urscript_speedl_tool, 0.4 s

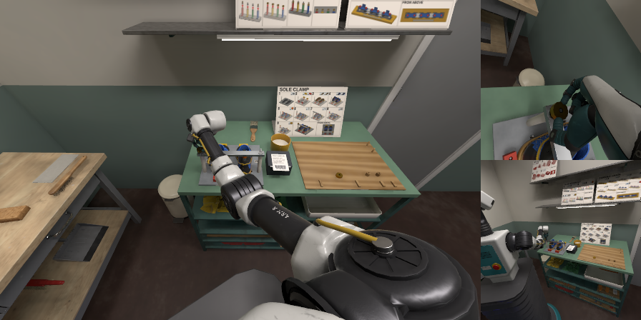R -182 553 615, 1 100 1, -76 -1 65, 13, tips 18 27 107, 19 67 108, 6 45 70, -10 42 62, -22 41 56. Base. Head -30 45. Camera 710, 0 71 71, 100 0 0

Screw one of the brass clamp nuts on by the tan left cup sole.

speedl(in_tool([0.000, 0.001, 0.000, 0.00, 0.00, 0.00]), a=5)
rq_move(200)
set_thumb([-0.007, -0.029, 0.006])
set_index([0.003, 0.031, 0.006])
set_middle([0.000, 0.000, 0.000])
set_ring([0.000, 0.000, 0.000])
set_little([0.000, 0.000, 0.000])
set_base([0.000, 0.000, 0.000])
set_head([0.00, 0.00])
